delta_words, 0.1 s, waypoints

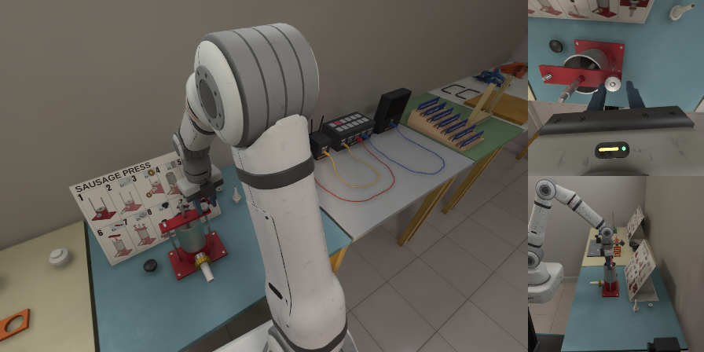R -170 551 473, -1 100 -1, 75 1 66, 37. Base. Camera 775, 0 67 74, 100 0 0

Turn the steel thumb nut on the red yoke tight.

R left 20 down 1 away 16 tipright 1 close 1 B500500500
